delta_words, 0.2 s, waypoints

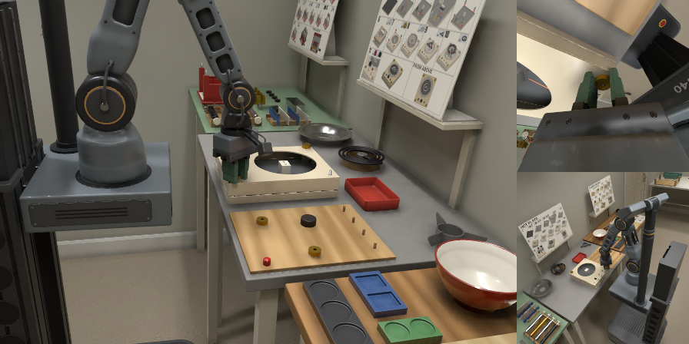R -34 429 975, 0 100 0, -64 0 -77, 22. Base. Camera 501, 2 40 92, 100 -5 0

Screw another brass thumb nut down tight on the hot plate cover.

R left 1 away 1 cw 30 close 22 B500500500
